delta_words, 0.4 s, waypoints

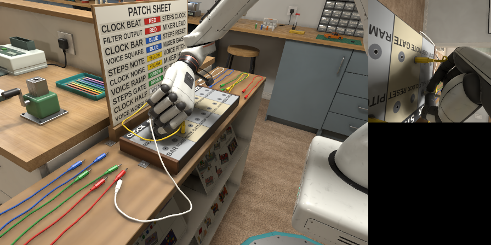R -69 367 576, -68 70 -19, 27 0 -96, 0, tips 22 53 155, 26 78 158, 9 64 89, -14 61 80, -31 59 72. Base. Camera 421, 3 51 86, 100 -6 0

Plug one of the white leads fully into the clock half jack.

R down 8 tipaway 0 open 1t504519490i504481488m499500501r500500500l501500501 B500500500
